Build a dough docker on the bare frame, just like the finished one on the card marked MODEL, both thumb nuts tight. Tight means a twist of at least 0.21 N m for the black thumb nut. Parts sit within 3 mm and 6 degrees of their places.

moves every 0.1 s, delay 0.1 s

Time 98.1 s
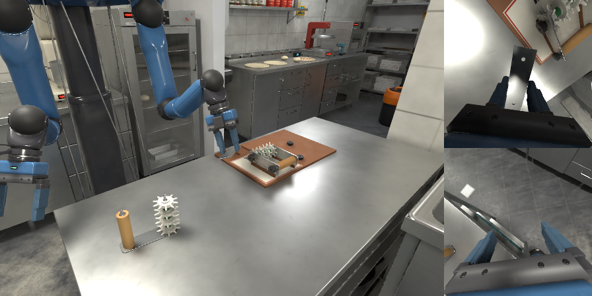C527 R379606365496585447400500508094e344587459 L504599436526593472591467476039e443584506

L462497459504515503500
L461497460505515503500
L461497461506515503500
L462497461507515503500
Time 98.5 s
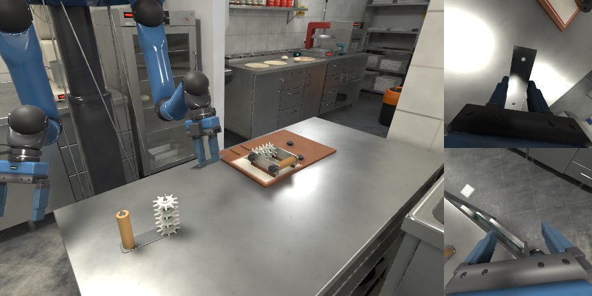C527 R379606365496585447400500508094e344587459 L487598418516595474584473453039e444582496

L462497461508515503500
L462497462508515503500
L462497462509515503500
L462497462509515502500
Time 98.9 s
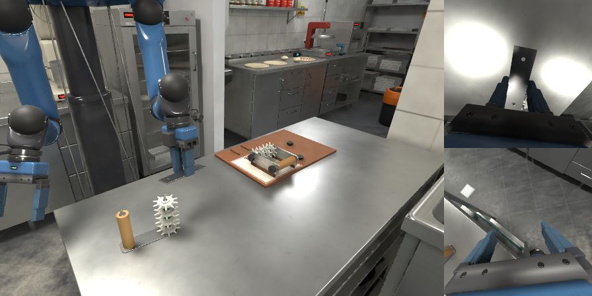C527 R379606365496585447400500508094e344587459 L471598400506599484572485432040e443575480

L463497463509514502500
L466499466509513502500
L475499475506510502500
L488499488502505501500
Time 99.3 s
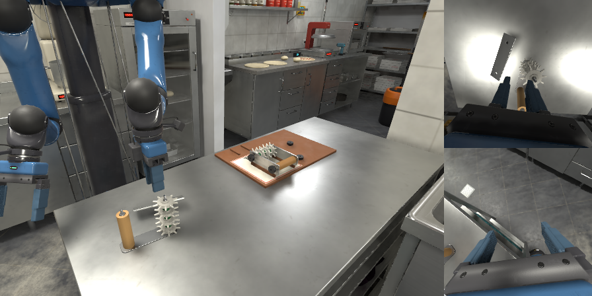C527 R379606365496585447400500508094e344587459 L455597384501600498556498417033e440562462

L498499498500501500500
L501500501500500500504
L501500501
hold
